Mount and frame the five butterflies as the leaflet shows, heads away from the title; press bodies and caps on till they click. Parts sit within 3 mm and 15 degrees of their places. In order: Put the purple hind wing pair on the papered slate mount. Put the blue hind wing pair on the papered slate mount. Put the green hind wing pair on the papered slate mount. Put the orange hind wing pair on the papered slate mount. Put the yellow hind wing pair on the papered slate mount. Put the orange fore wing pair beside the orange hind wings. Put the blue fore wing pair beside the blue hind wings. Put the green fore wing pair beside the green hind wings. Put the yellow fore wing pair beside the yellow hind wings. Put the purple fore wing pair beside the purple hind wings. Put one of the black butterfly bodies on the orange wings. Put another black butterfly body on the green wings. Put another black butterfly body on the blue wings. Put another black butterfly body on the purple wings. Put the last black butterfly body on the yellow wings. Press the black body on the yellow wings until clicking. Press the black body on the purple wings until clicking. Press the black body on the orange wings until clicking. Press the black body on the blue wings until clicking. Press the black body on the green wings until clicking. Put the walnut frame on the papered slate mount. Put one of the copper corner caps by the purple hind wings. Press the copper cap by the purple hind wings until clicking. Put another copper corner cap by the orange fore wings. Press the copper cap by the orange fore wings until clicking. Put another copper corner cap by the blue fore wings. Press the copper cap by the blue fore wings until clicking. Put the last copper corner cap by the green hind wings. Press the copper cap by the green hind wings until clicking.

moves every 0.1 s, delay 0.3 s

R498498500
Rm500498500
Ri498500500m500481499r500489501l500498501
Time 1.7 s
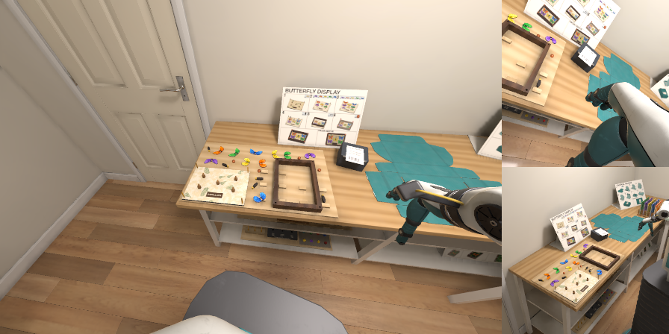C547 R581594299500600500536500593096t515488623i521606624m504606625r487607622l472604602e606599230 E521545

Ri496500500m500456485r500458494l502476507
Ri495500500m502445462r502437467l506446496
Rm502458456r503449447l507439468
Ri498500500m502482469r502476456l505461455
Rr501496479l501489465
Rm500499494l500501483
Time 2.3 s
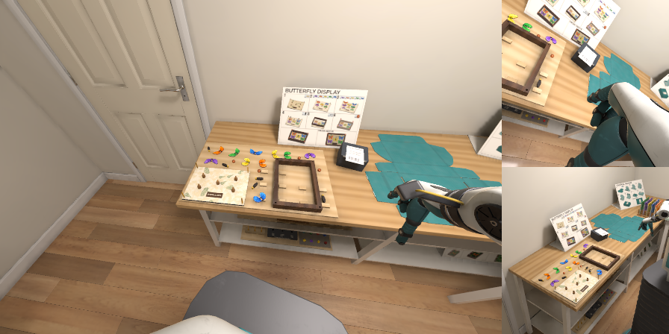C547 R581594299500600500536500593076t515488623i517605624m505553600r488551603l476563606e606599231 E521545

Rt500501500i500499500m500500495r500501495
Rt500511501i500489501l501500497
Rt500514501i500488501
R499498500t500514499i499485495
Rt500511493i500486488
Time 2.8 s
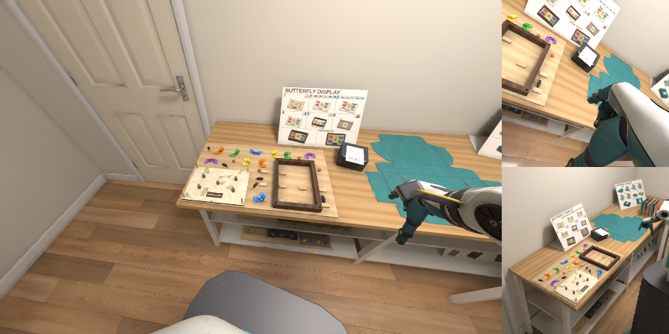C547 R581593299500600500536500593070t515489623i516604624m506544575r490540568l478539561e606599231 E521545

Rt500513485i500486483
Rt500511485i501490488
Rt501511489i501490494
Rt500506496i500499499
Rt501510497i501493498m500500498r500500498l500500498
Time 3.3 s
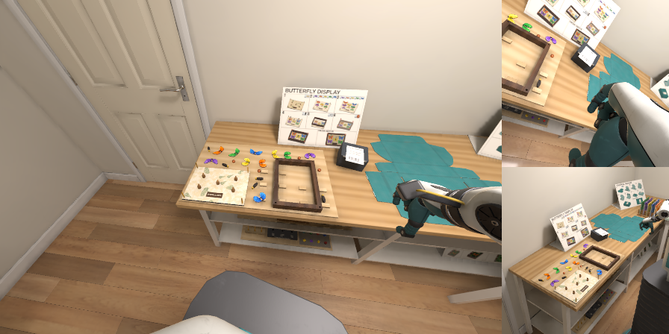C547 R581593299500600500536500593034t516512614i516578611m506544574r490540566l479539560e606599230 E521545

Rt501504499i501497500m500499500r500499500l500500499
Rr500500501
Rm500500501r500500501l500500501
Rt500501500
Rt500505499i501493498m500500499r500500499l500500499
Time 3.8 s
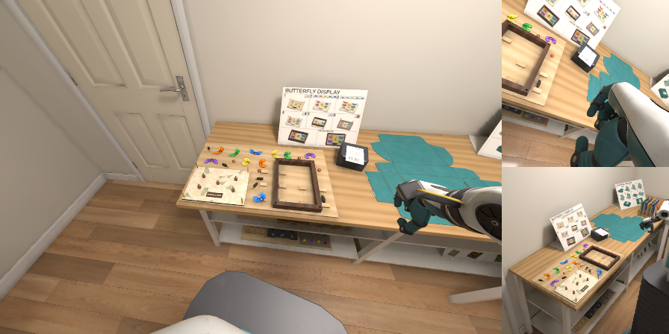C547 R581593299500600500536500593018t517524606i517570607m506543574r490540565l479539559e606599230 E521545

Rt501511497i502487495m500500497r500500497l501500497
Rt500499500i499501500m501500500r500501500l501500500
Rt500496501m500500501r500500501l500500501
hold
Rl500500501
hold
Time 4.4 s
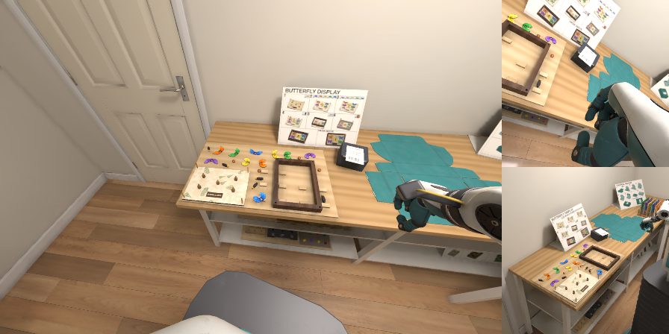C547 R581593299500600500536500593010t517528605i518564606m506543573r490540565l479539558e606599230 E521545

R498498500
R497497500
hold
R497497500
hold
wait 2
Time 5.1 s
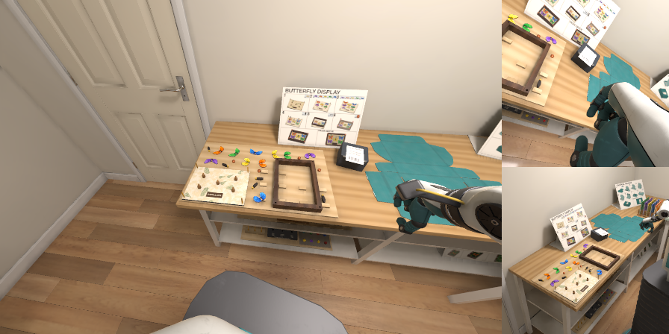C547 R581593298500600500536500593017t517524606i517570607m506543574r490540566l479539560e606599231 E521545

R499497500
R498490500e501491496
R498482500e500482496
R498473500e499475496
R498471500e500474498
R498471500e500474499
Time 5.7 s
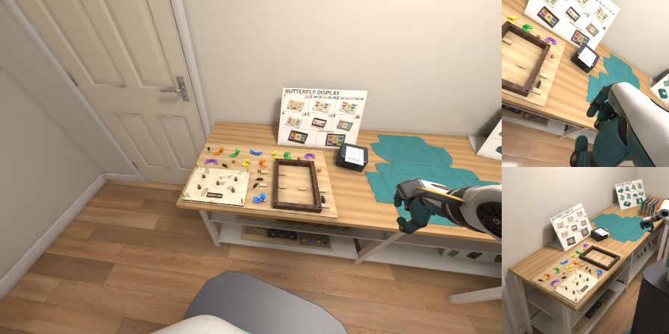C547 R580592299500600500536500593017t517524606i517570607m506543574r490540566l479539560e606600232 E521545

R499475500e500476496
R499478500e500477494
R499478500e500477494
R498479500e500478495
R498483501e500481492
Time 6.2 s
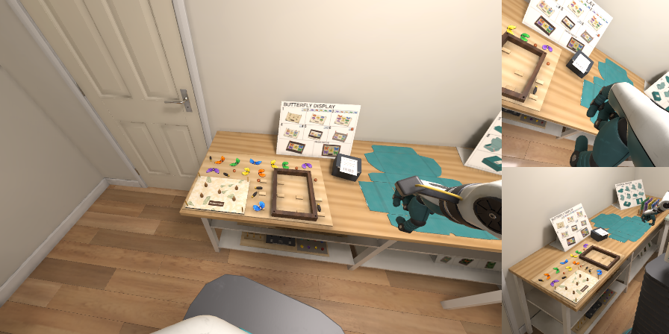C546 R582592301500600500536500593017t517524606i517570607m506543574r490540566l479539560e606601236 E521545

R498491501e500487491
hold
hold
hold
hold
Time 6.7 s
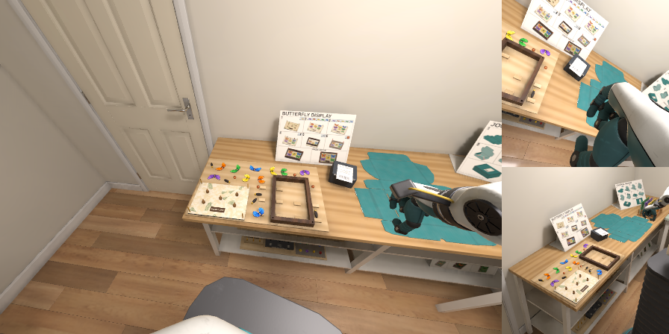C545 R582594303500600500536500593017t517524606i517570607m506543574r490540566l479539560e605602235 E521545

hold
B500499502
B502497511
B505493524
B507488538
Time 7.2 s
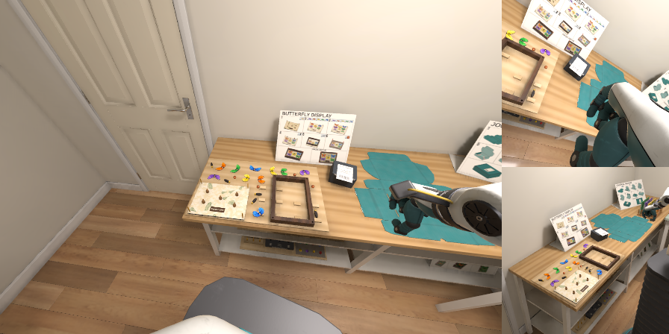C545 R582594302500600500536500593017t517524606i517570607m506543574r490540566l479539560e605602235 E521545

B509484551
B512481561
B514479569
B515478573
B515477574
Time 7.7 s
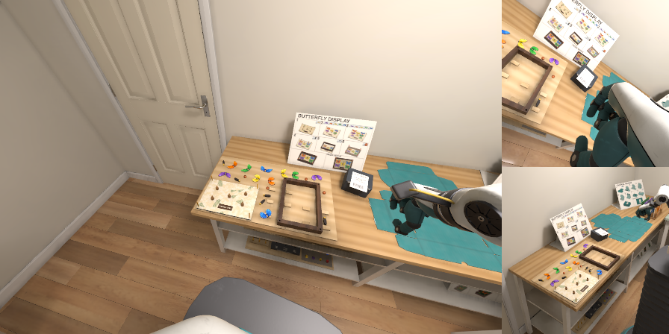C545 R583594303500600500536500593017t517524606i517570607m506543574r490540566l479539560e605601232 E521545

B514478572
B513480567
B511482559
B509485550
B507489537
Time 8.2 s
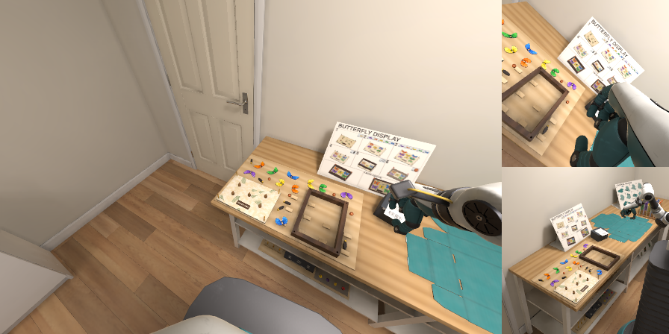C545 R582594303500600500536500593017t517524606i517570607m506543574r490540566l479539560e603602232 E521545

B505493522
B502497510
B500496510
B499492521
B500487536
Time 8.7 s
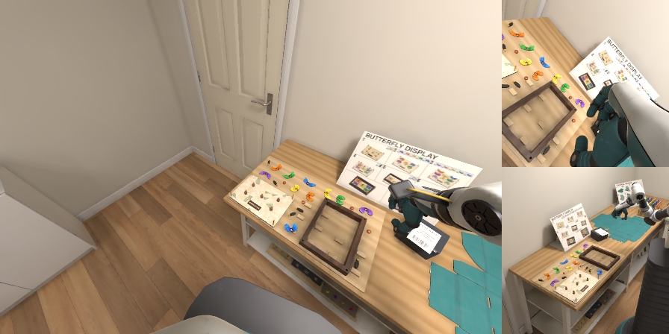C545 R581594302500600500536500593017t517524606i517570607m506543574r490540566l479539560e603602235 E521545

B500482550
B500477560
B501474568
B501473571
B501473574
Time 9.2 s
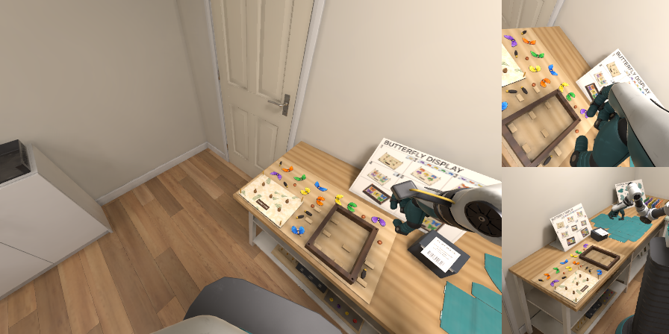C545 R583594302500600500536500593017t517524606i517570607m506543574r490540566l479539560e605601232 E521545

B501473573
B501475567
B500478560
B500483548
B500487535
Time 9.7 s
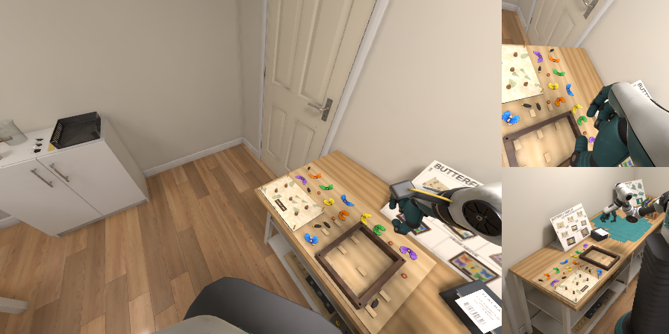C545 R582594303500600500536500593017t517524606i517570607m506543574r490540566l479539560e603602233 E521545

B500492520
hold
hold
hold
hold
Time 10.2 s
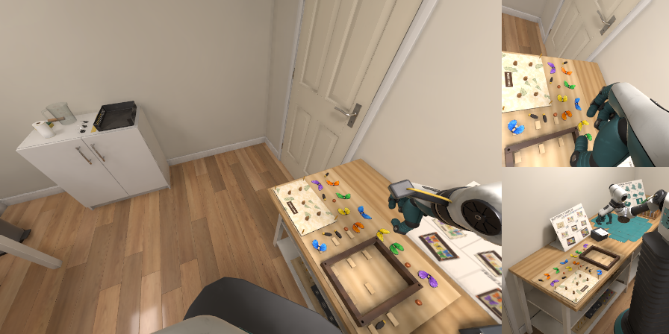C545 R581594303500600500536500593017t517524606i517570607m506543574r490540566l479539560e603602236 E521545

hold
hold
hold
hold
hold
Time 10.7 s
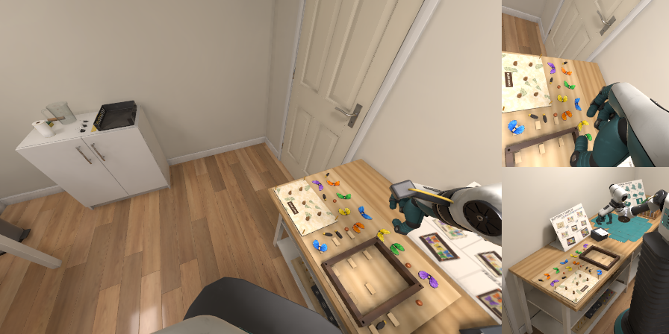C545 R582594302500600500536500593017t517524606i517570607m506543574r490540566l479539560e605601235 E521545

E496500
E478501
E448503
R499499500 E415505
E384507
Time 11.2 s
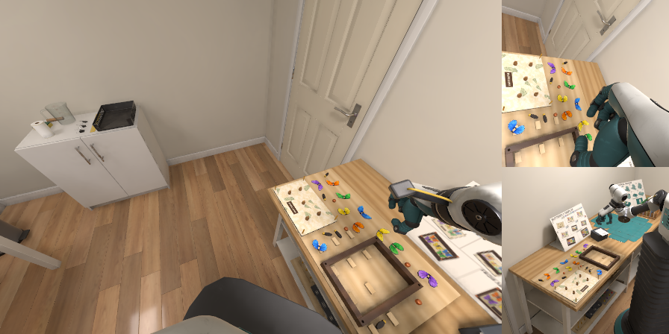C545 R581594303500600500535500594017t517524606i517570607m506543574r490540566l479539560e605602236 E520545

E364508
E353509
E355508
E369507
E394506
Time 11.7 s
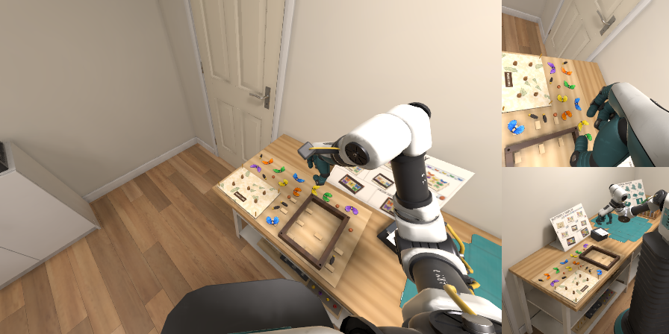C547 R533594336500600500484500599017t517524606i517570607m506543574r490540566l479539560e588601289 E491547

E428504
hold
hold
hold
hold
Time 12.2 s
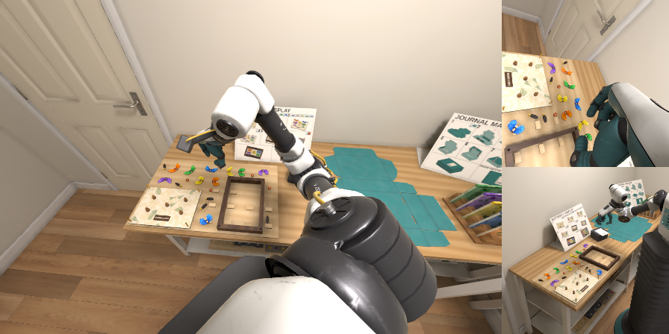C549 R467593338500600500431500572017t517524606i517570607m506543574r490540566l479539560e538600330 E456549

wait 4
R498499498499500501500
R496500496498501502500
R494501493496501503500
R492501491494502504500
R490502489492502506500
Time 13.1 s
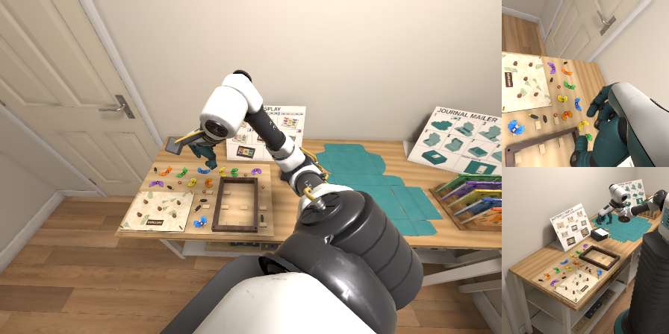C549 R463593337499600499428500570017t517524606i517570607m506543574r490540566l479539560e535600331 E454549

R487502487490503508500
R486503485487503509500
R484502483485504510500
R483502481482505510500
R481500478480506511500
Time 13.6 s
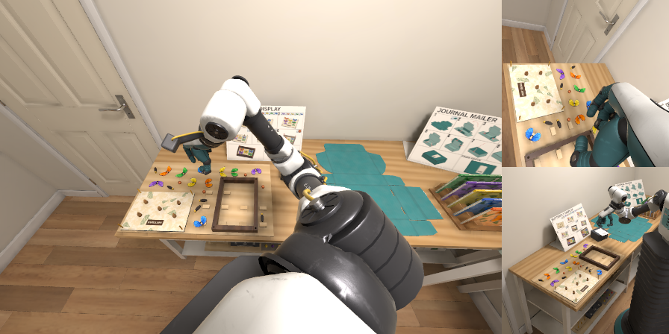C549 R459594332490599488431502572017t517524606i517570607m506543574r490540566l479539560e534603330 E454549

R481498477477507512500
R480496476474507512500
R480494476471508512500
R481491477469509512500
R482487479466511512500
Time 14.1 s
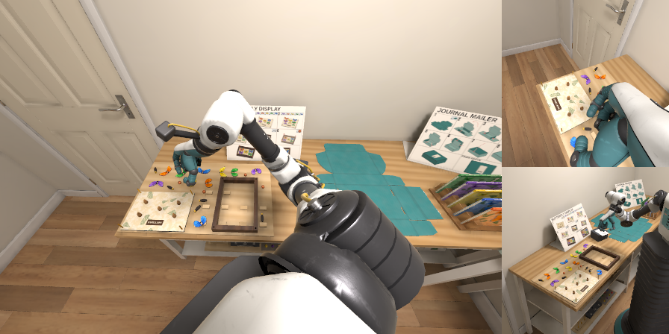C549 R449595322470586459436514576017t517524606i517570607m506543574r490540566l479539560e534608325 E454549

R482483482462511512500
R483480486459511511500
R485476491456512511500
R486472498452512510500
R489470507449512510500
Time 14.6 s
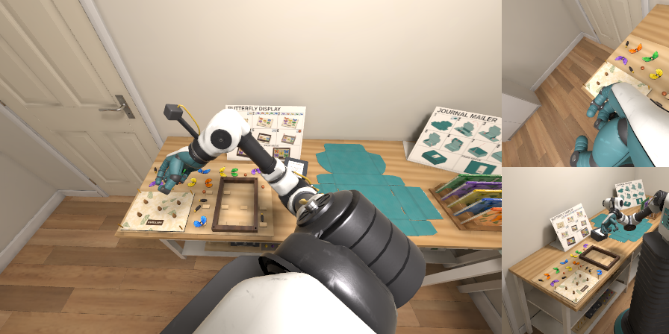C549 R439588310445542428443545569017t517524606i517570607m506543574r490540566l479539560e533615318 E454549

R491469517445512510500
R495470528443512510500
R498474540441511510500
R502479552438511510500
R506487561436511511500
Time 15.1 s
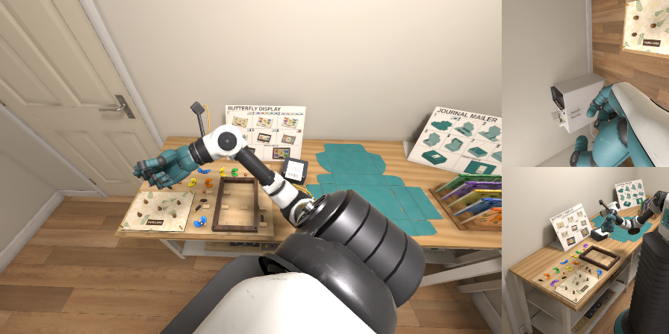C549 R432572312429467438442578525017t517524606i517570607m506543574r490540566l479539560e535620310 E454549

R511497568436511511500
R515509573436510512500
R519521575437510514500
R522533573438511515500
R524544569440512515500
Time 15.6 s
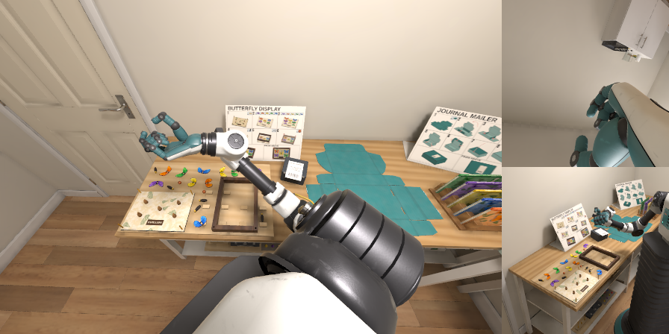C549 R434562343434427518428555458017t517524606i517570607m506543574r490540566l479539560e538623304 E454549

R528553565441513515500
R531560558444515516500
R534563551448517516500
R535567544451518515500
R536567537454518513500
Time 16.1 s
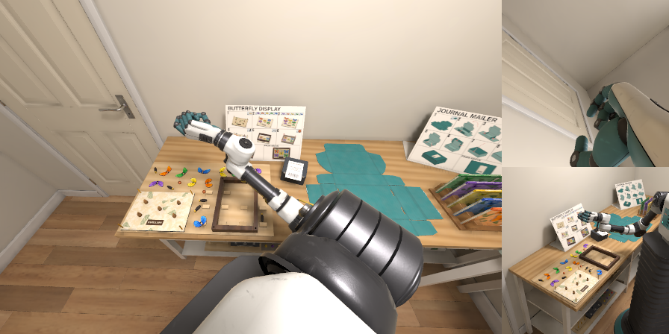C549 R447583383459477588414477454017t517524606i517570607m506543574r490540566l479539560e541624301 E454549

R537564531457519512500
R538560524461520510500
R538556518464520508500
R538552512467520507500
R536547507470519506500
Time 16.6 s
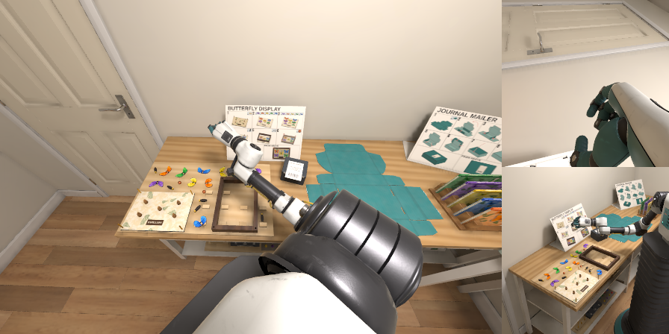C549 R467620405483550585422441519017t517524606i517570607m506543574r490540566l479539560e544624300 E454549

R535542503473518504500
R532536500475517503500
R529530497478515503500
R526526495480514502500
R523521494482512501500
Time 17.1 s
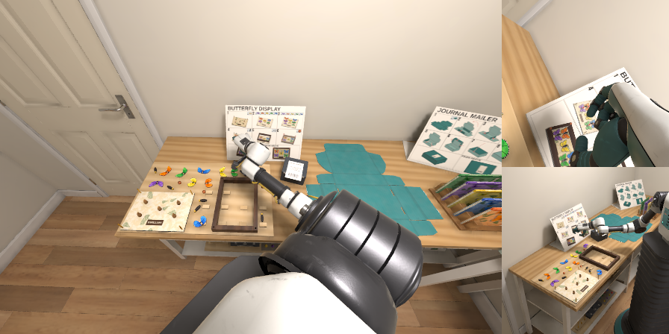C549 R487649410497588547445459573017t517524606i517570607m506543574r490540566l479539560e548621304 E454549

R519517493484510501500
R516513493487509501500
R514510494489508500500
R510507495492506500500
R507504496494504500500
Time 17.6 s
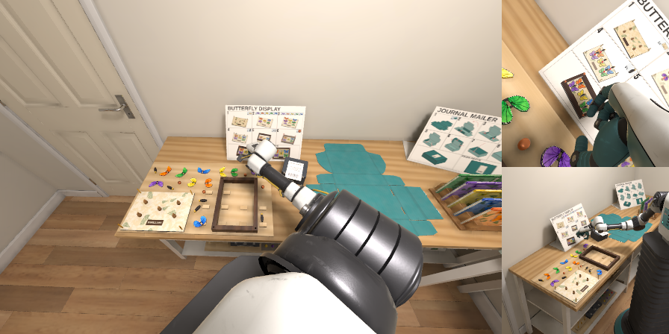C549 R500663406500599514466487593017t517524606i517570607m506543574r490540566l479539560e550618307 E454549

R505502496496502500500
hold
hold
hold
R497503498
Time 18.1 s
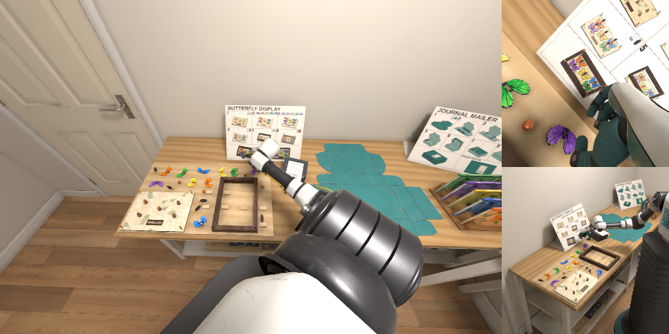C549 R505668403500600500475500597017t517524606i517570607m506543574r490540566l479539560e551616309 E454549

R495508497
R496516497
R498521499
R500522499
R500517500
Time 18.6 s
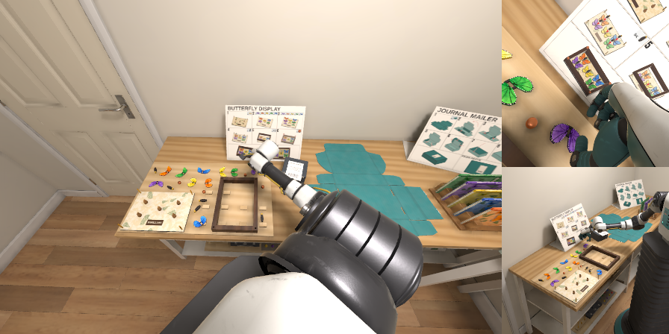C549 R505670403500600500475500597017t517524606i517570607m506543574r490540566l479539560e550617309 E454549

R499513499
R499510499
R500507498
R500504499
hold
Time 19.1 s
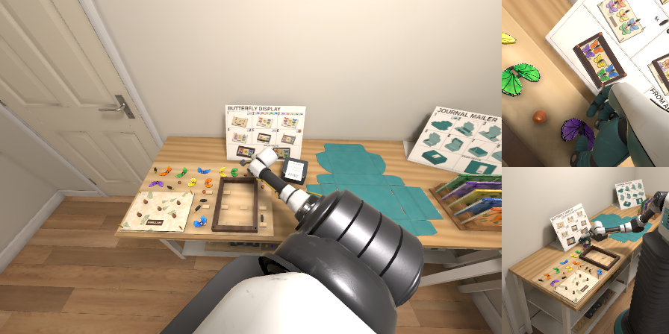C549 R504681403500600500475500597017t517524606i517570607m506543574r490540566l479539560e545620307 E454549

hold
Rt500504501i500495500
hold
Rt500504501
Ri500495500
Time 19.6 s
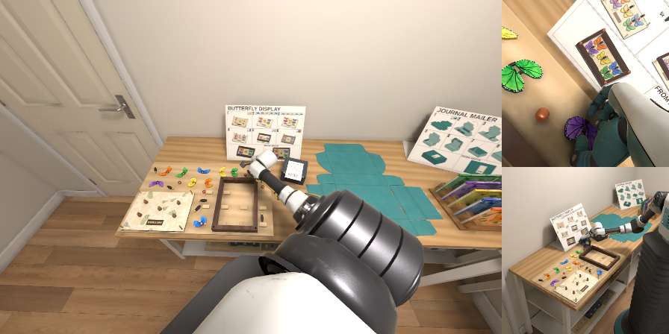C549 R504682403500600500475500597017t517524606i517569607m506543574r490540566l479539560e544620307 E454549

Rt500502500
Rt500502501i501495500
R500500499t500503501i500500499
Rt500504501i500501500
hold
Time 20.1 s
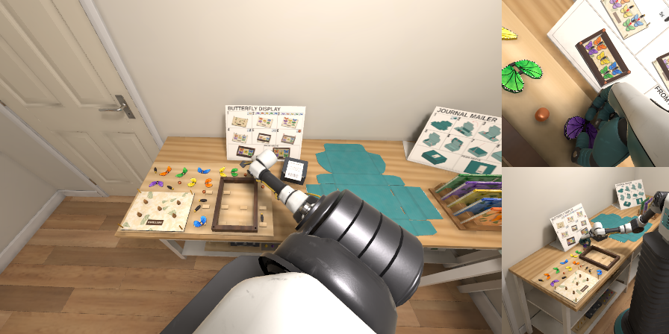C549 R504682403500600500475500597010t517529606i518563608m506543574r490540566l479539560e544620307 E454549

Rt500503501
Rt500503501
hold
Rt500499500i500499499
Rt500500499i500496498m500500499r500500499l500500499
Rt501501499i501495498m500500497r500500497l500500497
Rl501500497
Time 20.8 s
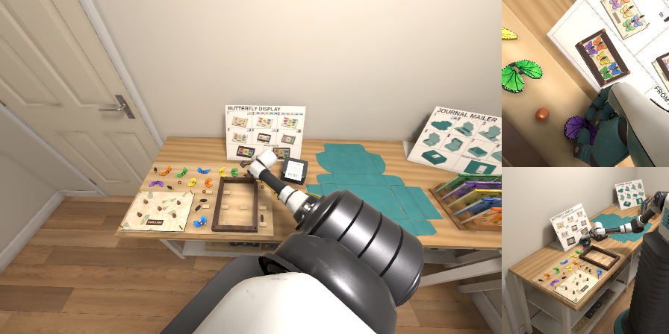C549 R504682403500600500475500597004t517534606i518564608m506543574r490540566l479539560e544620307 E454549

Rt500502500m500500497r500500497
R499498498m500500497r500500497l501501498
R499495498m500500497l500500498
R500491499m500500497r500500497l500500498
R500486500t500503499m500500497l500500498
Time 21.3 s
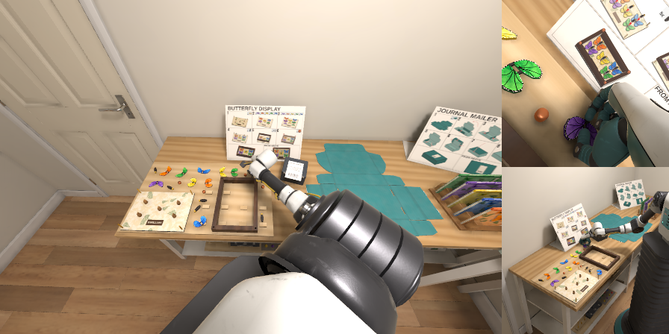C549 R504682403500600500475500597004t518534605i518563608m506543570r490540563l479539557e544620307 E454549

R500482499
R500480499500499500500i500496499m500501498r500501498l500501498
R500476499
R499472499
R499476499m500500499r499501499
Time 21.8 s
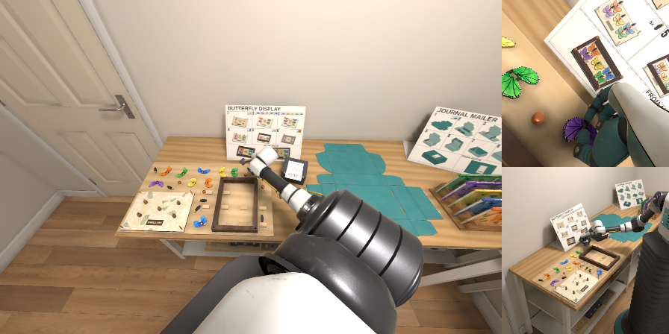C549 R505677403500600500475500597005t518533606i518562608m506543566r490540559l479540553e546619307 E454549

R499487499
hold
hold
hold
hold
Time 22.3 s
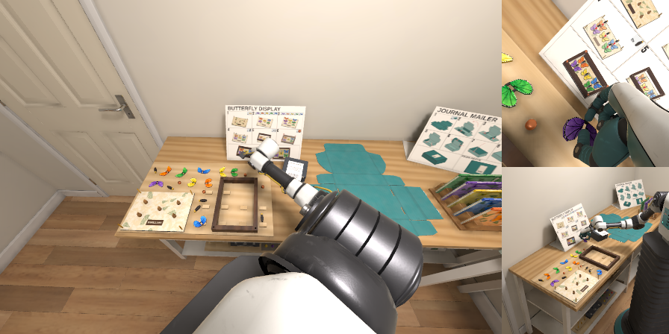C549 R504667403500600500474500597005t518533606i518562608m506544564r490541558l478541552e551616309 E454549

hold
R500498500
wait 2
R500499499
hold
B500500501
B501500507
B502501518
B504503531
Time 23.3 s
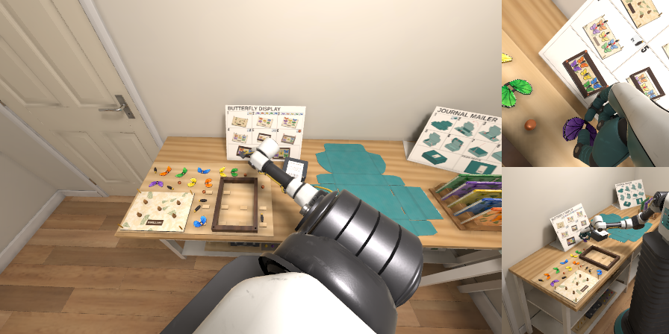C549 R505668403500600500474500597005t518533606i518562608m506544564r490541558l478541552e551616309 E454549

B506504543
B508504554
B509504564
B509505570
B509506575
